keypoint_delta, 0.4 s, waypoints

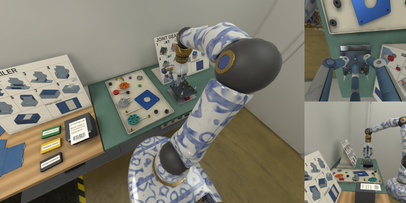R 137 483 496, 1 100 0, 9 0 100, 16, tips 0 -16 146, 14 8 147, -14 8 146. Base. Camera 613, 0 80 60, 100 0 0

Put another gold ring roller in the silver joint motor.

R388548390495499497502499505t500500500i500500500m500500500 B500500500
